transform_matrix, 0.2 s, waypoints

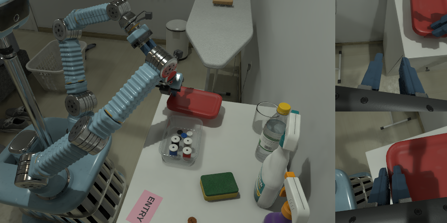R 531 89 76, 6 51 -86, 99 -12 0, 11. L 432 239 130, 68 -18 -71, -26 -97 0, 31. Camera 667 -674 672, -15 73 -67, 98 20 1
right matrix: 0.108 0.992 0.062 0.531 0.852 -0.125 0.508 0.089 0.512 -0.002 -0.859 0.076; gripper: 0.011
left matrix: 0.685 -0.260 0.681 0.432 -0.184 -0.966 -0.184 0.239 0.705 0.000 -0.709 0.130; gripper: 0.031

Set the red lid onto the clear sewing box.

right matrix: 0.249 0.953 0.175 0.534 0.813 -0.304 0.497 0.098 0.527 0.018 -0.850 0.101; gripper: 0.007
left matrix: 0.684 -0.260 0.681 0.432 -0.184 -0.966 -0.184 0.239 0.705 0.001 -0.709 0.130
